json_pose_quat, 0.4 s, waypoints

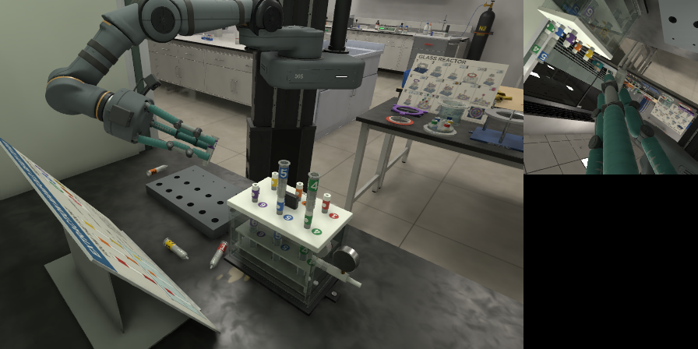R 441 -296 209, 27 91 -33, -22 -27 -94, 23. Camera 1062 -300 485, -86 17 -48, 17 98 5
{"arm": {"position": [0.441, -0.296, 0.209], "rotation": [0.579, -0.796, 0.171, -0.044], "gripper": 0.023}}

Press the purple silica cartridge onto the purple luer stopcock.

{"arm": {"position": [0.520, -0.249, 0.247], "rotation": [0.663, -0.684, 0.301, -0.048], "gripper": 0.000}}
